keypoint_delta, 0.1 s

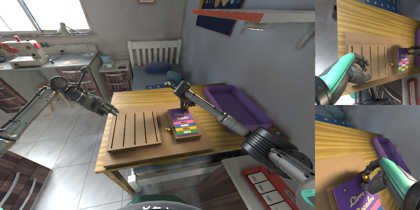R 174 469 474, 0 100 0, 71 0 70, 34, tips 15 22 125, 24 71 126, 6 71 126, -10 42 63, -22 40 57. L -206 368 341, 82 45 -35, 11 -73 -67, 21, tips 11 -37 124, 21 -80 125, 4 -67 125, -10 -40 66, -22 -39 59. Base. Head -2 41. Camera 556, 0 69 73, 100 0 0

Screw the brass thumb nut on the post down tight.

R499500500500500494502500505t500500500i500500500m500500500r500500501l500500501 Lt500500500i499500500r500500500l500500501 B500500500
